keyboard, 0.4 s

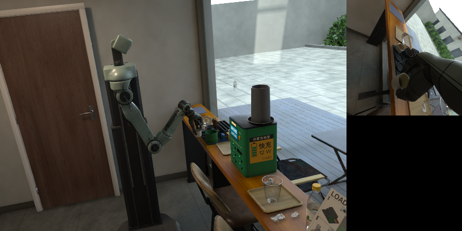R 98 771 1967, 19 98 -9, 44 0 90, 48, tips 19 20 149, 31 87 150, 9 88 150, -13 51 69. Base. Camera 881, -3 31 95, 99 11 0

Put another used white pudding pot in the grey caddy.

> d22 f1 w54 q4 x15
